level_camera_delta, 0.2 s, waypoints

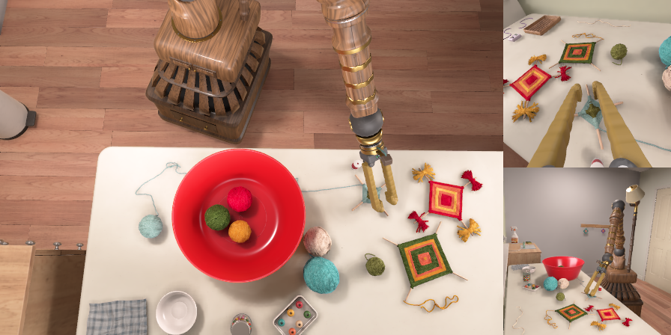R 437 1167 164, 35 67 -65, -88 -1 -48, 30. Camera 1218, -1 97 24, 100 1 0

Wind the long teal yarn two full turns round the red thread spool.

R501504499500500500500
